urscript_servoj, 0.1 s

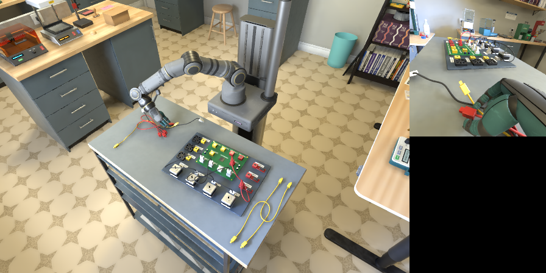R joints 24 54 -22 72 51 98 -97, 426 -153 872, -46 35 -82, 60 80 0, 10, tips 13 23 104, 13 56 105, 6 36 63. Torso joints 509. Base. Camera 1007 602 1758, -51 -45 -73, -62 78 -5
servoj([0.4229, 0.9418, -0.3833, 1.2619, 0.8894, 1.7059, -1.6930])
rq_move(222)
set_thumb([0.013, 0.023, 0.104])
set_index([0.013, 0.056, 0.105])
set_middle([0.006, 0.036, 0.063])
set_torso([0.509])
set_base([0.000, 0.000, 0.0000])

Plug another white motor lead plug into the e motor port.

servoj([0.4193, 0.9425, -0.3839, 1.2682, 0.8861, 1.7007, -1.6949])
rq_move(239)
set_thumb([0.013, 0.027, 0.104])
set_index([0.013, 0.052, 0.105])
